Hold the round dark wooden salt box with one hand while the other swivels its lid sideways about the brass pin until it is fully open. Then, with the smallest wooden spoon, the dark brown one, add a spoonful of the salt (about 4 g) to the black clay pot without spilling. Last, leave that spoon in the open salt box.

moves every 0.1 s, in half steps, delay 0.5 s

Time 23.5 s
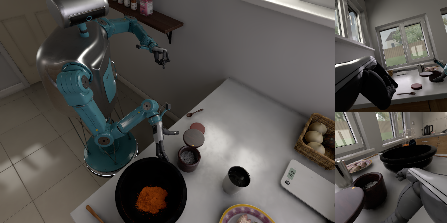C549 R519681356575561473466500406096t515470612i521624612m504624613e433691376 L504649469522562424424559526000t521456581i517453624m506456574e441637575

Rt501512506i497489505m501459461
Rt503507503i499494503
Rt499503501
Rm500499496
hold
R500500503t499508502i499497501
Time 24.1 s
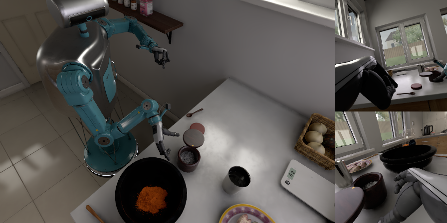C549 R519681356575561473466500406090t515481620i517612621m505559601e433691376 L504649469522562424424559526000t521456581i517453624m506456574e441637576

R499502516500494503500t500514502i500492502
R498502534496488505500t500515500i500489502
R500502560494480509500t500512496i500488501
R506502581492474513500t500509491i500489495e504500515
R515502594492470516500t501512483i500490490e518498517
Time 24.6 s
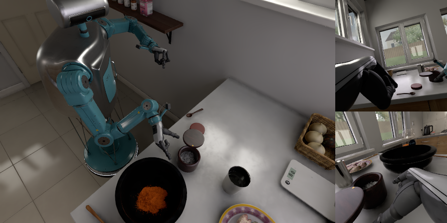C549 R519681356575561473466500406072t515488623i516606624m506544575e433691376 L504649469522562424424559526000t521456581i517453624m506456574e441637575

R526502595493468518500i500490484e530496523
R538500594493466520500t501511491i501490487e541492532
R550496590493468520500t500511497i501490492e554484535
R558496584495470524500t500507499i501490497
R565496576495470526500t500502499i501494499
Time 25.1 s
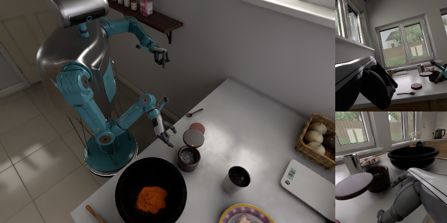C549 R520681371573566482482493402042t516508619i515587623m506544575e433691378 L504649469522562424424559526000t521456581i517453624m506456574e441637575

R567498570494472529500i501495500
R567498562496476531500
R564500555494478532500t500501500i500498500
R560502547494480532500t500499500e571442522
R554504539495482534500t500504499i500495498m500500498e572434506
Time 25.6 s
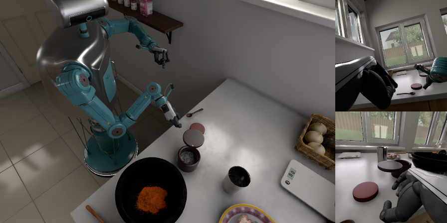C549 R531682395562578496512486402019t517524607i517571608m506544575e445688387 L504649469522562424424559526000t521456581i517453624m506456574e441637576

R547506532494484535500t500502500i500499500m501500500e570428503
R537508530494486535500t500504500i500497499m500500499e561428504
R532510526494486535500t501501501i500502501m500500501e554426509
R524512522492486536500e546426515
R517512520492488536500e539426526
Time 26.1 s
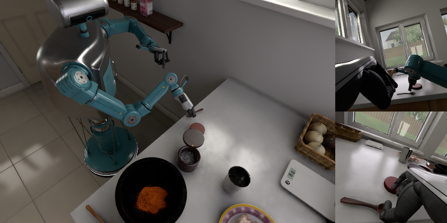C549 R547682411537593501536487407018t517523606i517568608m506544575e463676397 L504649469522562424424559526000t521456581i517453624m506456574e441637575

R510512517494490532500e530432530
R505512514495492526500e521440532
R502510509496494518500e511458524
R501506504496496511500e505474516
hold
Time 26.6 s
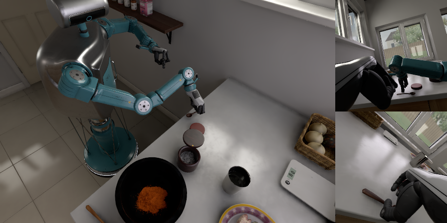C549 R554685418505600496550494414014t518526607i518567608m506544574e479657400 L504649469522562424424559526000t521456581i517453624m506456574e441637575

hold
hold
hold
R500510500t500501500i500499500
R500518500
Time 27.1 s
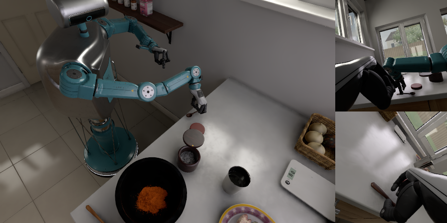C549 R554688420487599491555499417014t518526607i518567608m506544574e483643407 L504649469522562424424559526000t521456581i517453624m506456574e441637575

R500522503
R501522502e500498500
R500520500e502498496
R500514497e501500494
R500510500e499502498
R498510501501498502500e498502501 Le503492500
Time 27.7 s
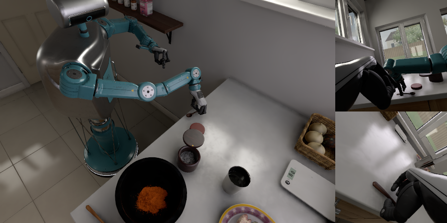C549 R554690420487599491555500417013t518527607i518567608m506544574e483643407 L504649469522562424424559527000t521456581i517453624m506456574e441637576

Re498502501
hold
Rt499500500
Rt500502500i500498501
Rt500504500i500496501
